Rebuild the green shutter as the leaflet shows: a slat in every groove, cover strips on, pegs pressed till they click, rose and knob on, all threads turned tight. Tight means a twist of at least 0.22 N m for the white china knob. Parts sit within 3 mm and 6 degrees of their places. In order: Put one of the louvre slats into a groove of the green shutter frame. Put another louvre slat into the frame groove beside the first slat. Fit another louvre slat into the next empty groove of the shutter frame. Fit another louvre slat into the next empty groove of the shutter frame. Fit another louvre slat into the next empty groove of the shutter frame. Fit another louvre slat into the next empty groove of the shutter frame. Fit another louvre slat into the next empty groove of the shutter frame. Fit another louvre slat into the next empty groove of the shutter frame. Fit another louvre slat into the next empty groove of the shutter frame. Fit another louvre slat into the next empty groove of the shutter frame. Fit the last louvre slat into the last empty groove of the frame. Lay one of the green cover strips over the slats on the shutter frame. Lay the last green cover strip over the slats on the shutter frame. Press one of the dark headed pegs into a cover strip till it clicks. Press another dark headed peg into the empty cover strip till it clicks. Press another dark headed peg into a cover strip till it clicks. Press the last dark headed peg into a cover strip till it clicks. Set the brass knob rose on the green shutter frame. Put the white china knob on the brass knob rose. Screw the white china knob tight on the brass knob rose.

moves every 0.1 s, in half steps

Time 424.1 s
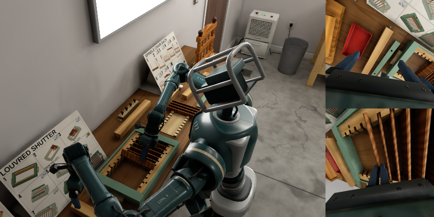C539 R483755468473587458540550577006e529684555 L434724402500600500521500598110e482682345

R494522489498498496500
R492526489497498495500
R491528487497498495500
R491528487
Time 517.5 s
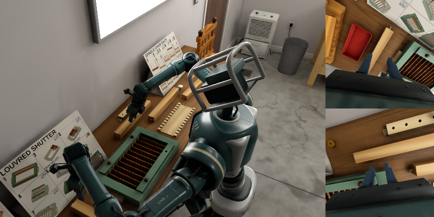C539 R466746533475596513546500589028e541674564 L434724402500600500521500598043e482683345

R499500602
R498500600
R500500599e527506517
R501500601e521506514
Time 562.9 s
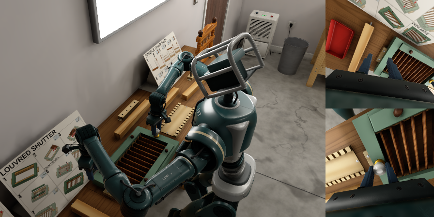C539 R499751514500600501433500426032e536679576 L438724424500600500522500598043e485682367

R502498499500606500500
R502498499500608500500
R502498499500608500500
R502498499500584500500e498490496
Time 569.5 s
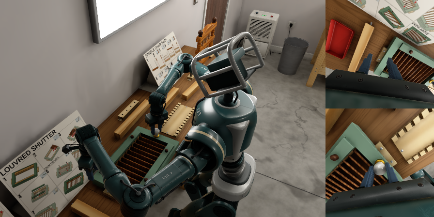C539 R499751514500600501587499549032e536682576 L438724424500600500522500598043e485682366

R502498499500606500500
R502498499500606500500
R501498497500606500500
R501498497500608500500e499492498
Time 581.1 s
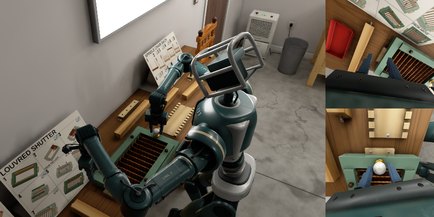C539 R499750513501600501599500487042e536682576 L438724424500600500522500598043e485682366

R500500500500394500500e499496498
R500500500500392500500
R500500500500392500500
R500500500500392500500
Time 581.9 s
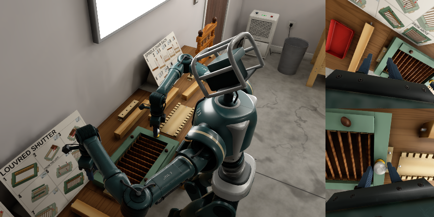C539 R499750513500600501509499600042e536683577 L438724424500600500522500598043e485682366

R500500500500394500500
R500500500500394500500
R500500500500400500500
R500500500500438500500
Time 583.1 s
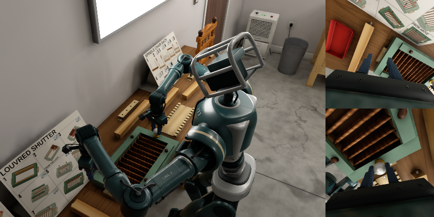C539 R499751514500600501430499572032e536683577 L438724424500600500522500598043e485682366

R500500500500582500500
R502500499500598500500e499494498
R502500499501602502500
R502500499501602502500
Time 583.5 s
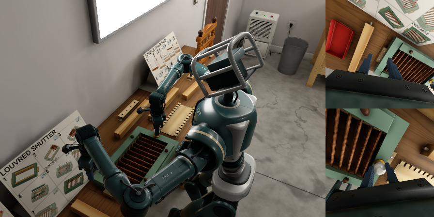C539 R499751514501600501490499600032e536682577 L438724424500600500522500598043e485682366

R502500499501602502500
R502498499500602500500
R502498499500602500500e498494496
R502498499500602500500
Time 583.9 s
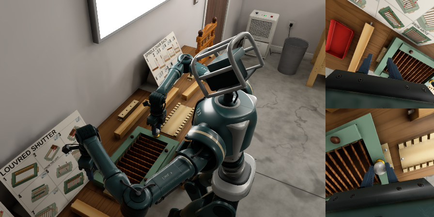C539 R499751514500600501562499578032e536682577 L438724424500600500522500598043e485682366

R502498499500602500500
R502498499500602500500
R502498499501602502500
R502498499501602502500e498494496
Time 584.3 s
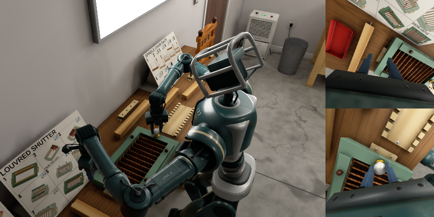C539 R499751514501600501599499513032e536682576 L438724424500600500522500598043e485682366

R502498499501604502500
R500498500499602503500
R500498500499602503500
R500498500501604502500e498492496
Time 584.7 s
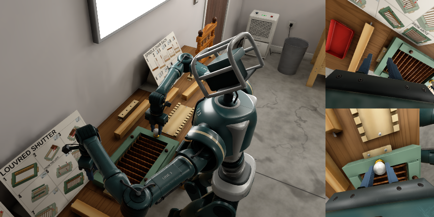C539 R499751514501600501580500441032e536681577 L438724424500600500522500598043e485682366

R500498500501604502500
R500498500501602502500
R500498500501602502500
R500498500503604501500
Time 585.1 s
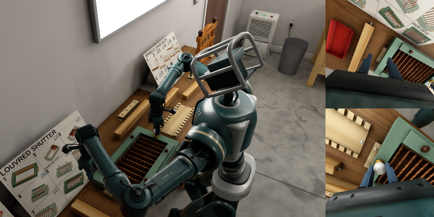C539 R499751514501600500516500401032e536681577 L438724424500600500522500598043e485682366

R500498500503602501500e497488495
R500498500503602501500
R500498500503602501500
R500498500503602501500
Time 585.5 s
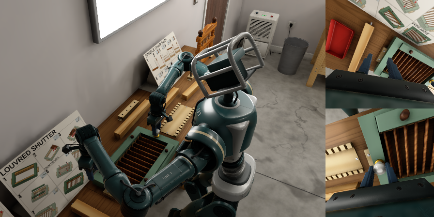C539 R499751514500600500443500418032e536679576 L438724424500600500522500598043e485682366

R500498500502596499500
R500498500502560499500
R500498500500526500500
hold
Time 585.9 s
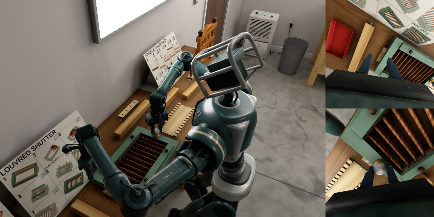C539 R499751513500600501413501450032e536679576 L438724424500600500522500598043e485682366

hold
R500498500500504500523
hold
hold
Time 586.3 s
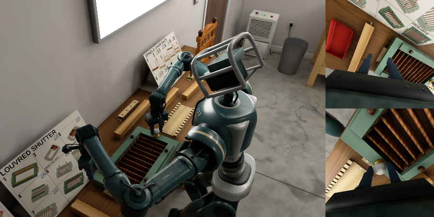C539 R499750514500600501413500451044e536679576 L438724424500600500522500598043e485682367

hold
hold
hold
R500496500
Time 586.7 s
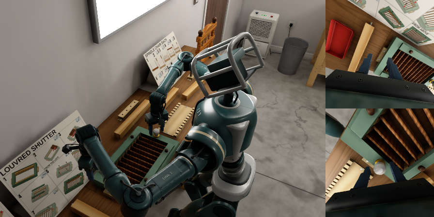C539 R499750514500600501412501452055e536679576 L438724424500600500522500598043e485682367

R500478500
R500454500
R500430500
R500414500e512450498
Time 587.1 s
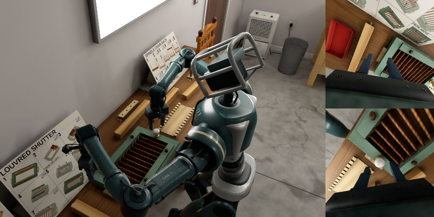C539 R499741514500600501412500452055e537674576 L438724424500600500522500598043e485682366

R502412499
R502418499
R500434500
R498454501
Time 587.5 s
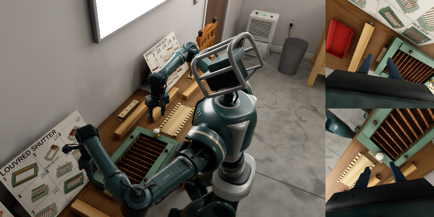C539 R499722514500600501412500452055e540665576 L438724424500600500522500598043e485682366

R500476500
hold
hold
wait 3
R500502500
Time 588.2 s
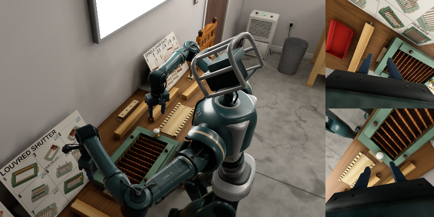C539 R499721513500600501412500452055e540664575 L438724424500600500522500598043e485682366

hold
hold
hold
hold
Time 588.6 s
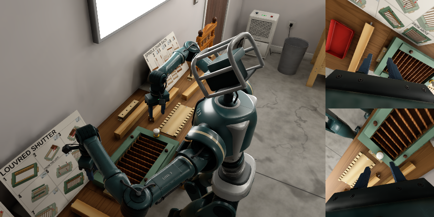C539 R499721513500600501412500452055e540664575 L438724424500600500522500598043e485682366

hold
hold
hold
hold
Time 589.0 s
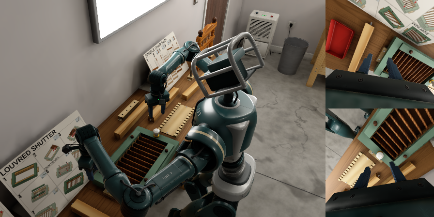C539 R499721513500600501412500452055e540664575 L438724424500600500522500598043e485682366

done
